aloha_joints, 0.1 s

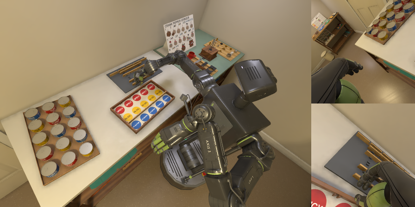R joints -11 84 21 119 56 -101 87, 370 -502 65, -2 7 -100, 39 -92 -7, 15, tips 15 32 125, 23 62 126, 6 62 125, -10 40 66, -21 39 60. L joints 101 19 -61 109 71 -115 80, 425 28 246, 0 0 -100, -100 0 0, 96, tips 15 12 123, 21 -106 124, 4 -106 125, -13 -107 122, -28 -104 102. Torso joints 341. Base. Camera 626 220 851, -31 -52 -80, -92 37 12
[1.765, 0.332, -1.071, 1.904, 1.247, -2.008, 1.390, 1.00, 0.015, 0.012, 0.123, 0.021, -0.106, 0.124, 0.004, -0.106, 0.125, -0.013, -0.107, 0.122, -0.028, -0.104, 0.102, -0.200, 1.470, 0.372, 2.073, 0.974, -1.765, 1.526, 0.16, 0.015, 0.032, 0.125, 0.023, 0.062, 0.126, 0.006, 0.062, 0.125, -0.010, 0.040, 0.066, -0.021, 0.039, 0.060, 0.341, 0.000, 0.000, 0.000]

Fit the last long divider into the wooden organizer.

[1.766, 0.332, -1.071, 1.903, 1.247, -2.009, 1.390, 1.00, 0.015, 0.012, 0.123, 0.021, -0.106, 0.124, 0.004, -0.106, 0.125, -0.013, -0.107, 0.122, -0.028, -0.104, 0.102, -0.246, 1.367, 0.524, 1.875, 0.907, -1.738, 1.253, 0.16, 0.015, 0.032, 0.125, 0.023, 0.062, 0.126, 0.006, 0.062, 0.126, -0.010, 0.040, 0.066, -0.021, 0.039, 0.060, 0.340, 0.000, 0.000, 0.000]
